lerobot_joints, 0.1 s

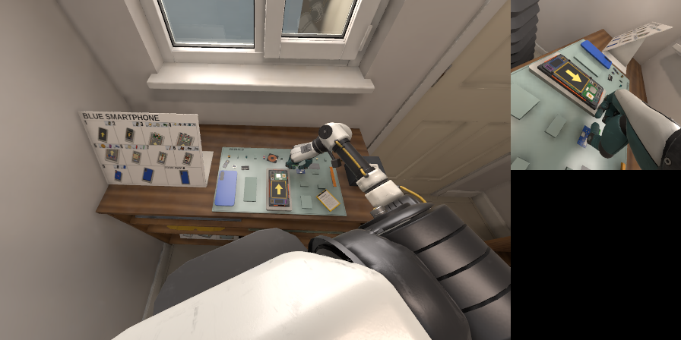R joints 1 44 95 78 -77 -66, 385 -363 42, 1 2 -100, 40 92 2, 2, tips 18 35 105, 18 60 107, 7 43 74, -10 40 65, -21 39 60. Torso joints 380. Base. Camera 64 -33 708, 49 -21 -85, -39 -92 0
{"j1.pos": 1.4, "j2.pos": 43.9, "j3.pos": 95.0, "j4.pos": 78.2, "j5.pos": -77.1, "j6.pos": -66.0, "grip.pos": 2, "thumb_x.pos": 18.0, "thumb_y.pos": 34.5, "thumb_z.pos": 105.1, "index_x.pos": 18.3, "index_y.pos": 59.5, "index_z.pos": 107.0, "middle_x.pos": 6.6, "middle_y.pos": 43.2, "middle_z.pos": 73.9, "ring_x.pos": -9.8, "ring_y.pos": 39.8, "ring_z.pos": 65.5, "little_x.pos": -21.4, "little_y.pos": 38.7, "little_z.pos": 59.5, "t1.pos": 380.0, "forward.pos": 0.0, "left.pos": 0.0, "turn_left.pos": 0.0}

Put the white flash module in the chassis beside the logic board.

{"j1.pos": 6.2, "j2.pos": 47.1, "j3.pos": 83.7, "j4.pos": 83.6, "j5.pos": -77.5, "j6.pos": -73.4, "grip.pos": 5, "thumb_x.pos": 17.9, "thumb_y.pos": 32.3, "thumb_z.pos": 105.9, "index_x.pos": 18.2, "index_y.pos": 60.5, "index_z.pos": 107.6, "middle_x.pos": 6.6, "middle_y.pos": 43.4, "middle_z.pos": 74.9, "ring_x.pos": -9.8, "ring_y.pos": 39.9, "ring_z.pos": 66.4, "little_x.pos": -21.1, "little_y.pos": 38.8, "little_z.pos": 60.4, "t1.pos": 380.0, "forward.pos": 0.0, "left.pos": 0.0, "turn_left.pos": 0.0}
